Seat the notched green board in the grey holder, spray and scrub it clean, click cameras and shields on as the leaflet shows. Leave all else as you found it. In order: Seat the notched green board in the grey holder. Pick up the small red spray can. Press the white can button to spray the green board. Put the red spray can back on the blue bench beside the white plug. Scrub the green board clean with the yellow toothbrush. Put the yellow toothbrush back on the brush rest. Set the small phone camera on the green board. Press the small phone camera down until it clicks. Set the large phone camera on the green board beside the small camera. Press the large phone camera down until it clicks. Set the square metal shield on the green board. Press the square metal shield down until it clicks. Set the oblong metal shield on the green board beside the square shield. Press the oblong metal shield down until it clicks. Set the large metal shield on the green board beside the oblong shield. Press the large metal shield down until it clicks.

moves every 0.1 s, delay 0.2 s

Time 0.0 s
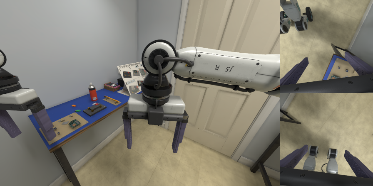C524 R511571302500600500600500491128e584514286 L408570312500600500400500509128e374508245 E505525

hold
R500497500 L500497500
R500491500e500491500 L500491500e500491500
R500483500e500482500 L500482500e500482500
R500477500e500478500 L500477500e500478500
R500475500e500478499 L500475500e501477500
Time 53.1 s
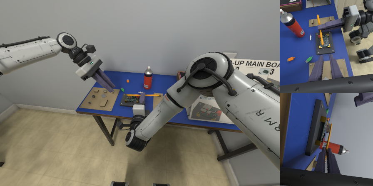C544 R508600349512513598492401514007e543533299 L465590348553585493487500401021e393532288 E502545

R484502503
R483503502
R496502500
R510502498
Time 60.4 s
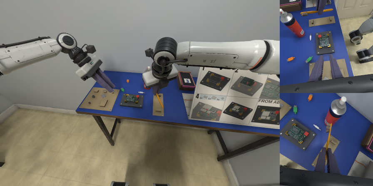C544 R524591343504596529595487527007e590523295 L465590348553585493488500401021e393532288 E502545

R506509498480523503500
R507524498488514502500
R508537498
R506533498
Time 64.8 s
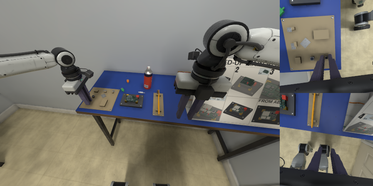C544 R544582301499600493599500488030e614522279 L429608341500600500496500400015e386528281 E502545

L500500500500500500497
hold
L500500500500500500497
hold
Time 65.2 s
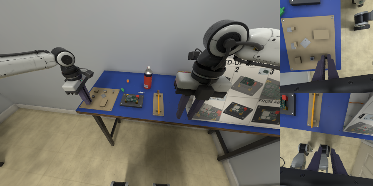C544 R544582301499600493599500488030e614522279 L429608341500600500496500400009e386528281 E502545

hold
hold
L502486500
L509473500
L529477502500501500500
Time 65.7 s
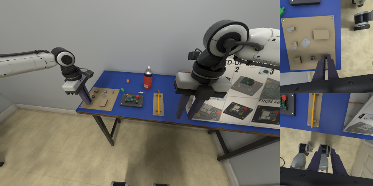C544 R544582301499600493599500488030e614522279 L429607341500600500496500400008e386528281 E502545

L549488503500502500500e526492523
L559495504500503500500e534491527
L561497504500503500500
L561498503500502500500
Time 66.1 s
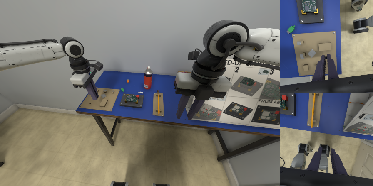C544 R544582301499600493599500488030e614522279 L445599342500600500494500400008e391525286 E502545

L561498503500502500500
L560498503500502499500e546497520
L560498503500502499500
L556499503501503499500
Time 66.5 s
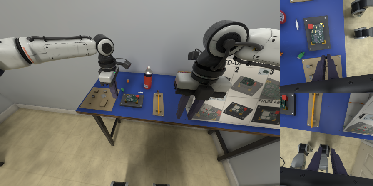C544 R544582301499600493599500488030e614522279 L472598343499600499490499400008e410523297 E502545

L548503503
L530511502
L513517501
L503513501
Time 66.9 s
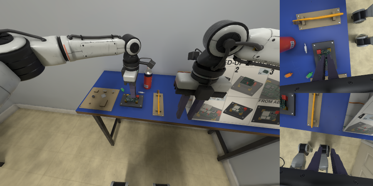C544 R544582301499600493599500488030e614522279 L495599344500600500487500401008e431524304 E502545

hold
hold
L499500500
hold
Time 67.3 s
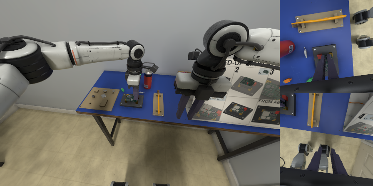C544 R544582301499600493599500488030e614522279 L497603344500600500487500401008e434526304 E502545

hold
L500502500
L499504500
L499504500
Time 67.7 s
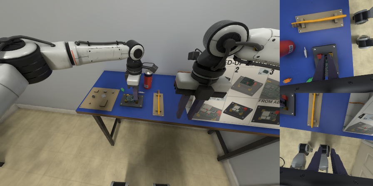C544 R544582301499600493599500488030e614522279 L497603345500600500487500401008e433526304 E502545

L500503500
hold
hold
L500501500500500500506
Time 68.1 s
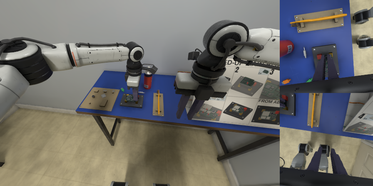C544 R544582301499600493599500488030e614522279 L496605345500600500487500401008e433527304 E502545

hold
hold
hold
hold
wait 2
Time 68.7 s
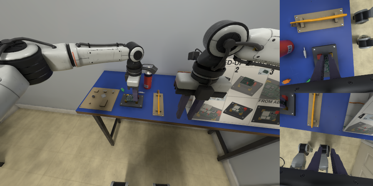C544 R544582301499600493599500488030e614522279 L496605345500600500487500401014e433527304 E502545

hold
L500500500
L500496500
L500492499e502493500
L499493494
L499499489
L499503493
L500506498
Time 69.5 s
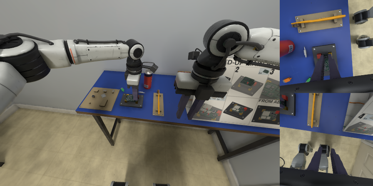C544 R544582301499600493599500488030e614522279 L496602343500600500487500401014e433525304 E502545

L500505499
hold
hold
L500504500
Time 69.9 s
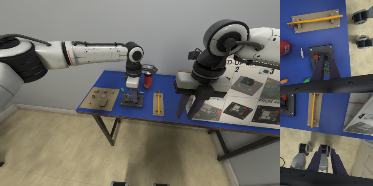C544 R544582301499600493599500488030e614522279 L496603341500600500487500401014e431525304 E502545

L500506500
L500507500
L500509500
hold
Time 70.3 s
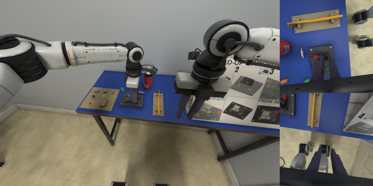C544 R544582301499600493599500488030e614522279 L496604342500600501487501401014e431526304 E502545

hold
L500505500
L500502500
hold
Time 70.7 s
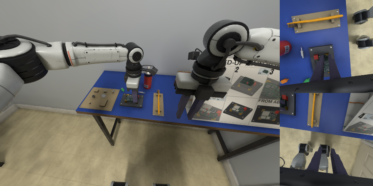C544 R544582301499600493599500488030e614522280 L496604342500600501488501401014e431526304 E502545

L500502500
hold
hold
L498488500499500500511
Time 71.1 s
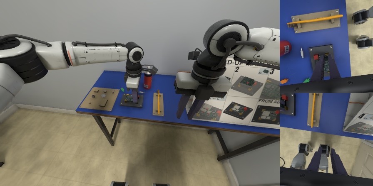C544 R544582301499600493599500488030e614522279 L496604342500600500487501401014e431526304 E502545

L493476501
L473479505e480487495
L453490508
L443497511
